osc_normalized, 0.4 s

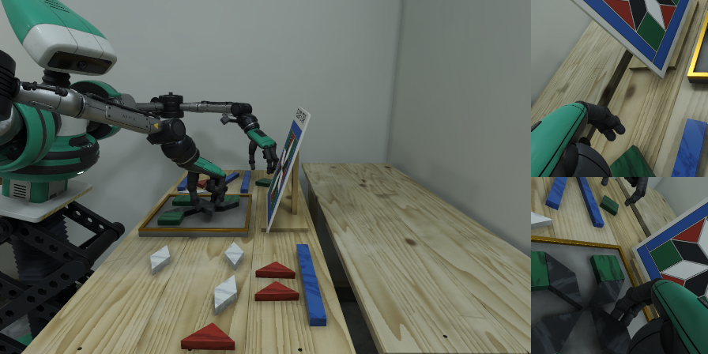R 497 -114 855, 0 -1 -100, 71 71 -1, 33, tips 15 24 124, 24 72 125, 7 72 125, -10 42 56, -22 42 51. L 632 214 864, 0 -1 -100, -77 63 -1, 63, tips 15 -8 125, 24 -86 125, 6 -86 126, -10 -40 66, -21 -39 59. Base. Camera 652 -926 1155, -1 96 -27, 100 1 0

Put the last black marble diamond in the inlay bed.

[0.000, 0.000, 0.000, 0.000, 0.000, 0.000, 0.62, 0.000, 0.000, 0.000, 0.000, 0.000, 0.000, 0.000, 0.000, 0.000, 0.000, 0.000, 0.000, 0.000, 0.000, 0.000, 0.069, 0.070, -0.080, -0.003, 0.008, 0.201, -0.32, 0.000, 0.000, 0.000, 0.000, 0.000, 0.000, 0.000, 0.000, 0.000, 0.000, 0.000, 0.000, 0.000, 0.000, 0.000, 0.000, 0.000, 0.000]
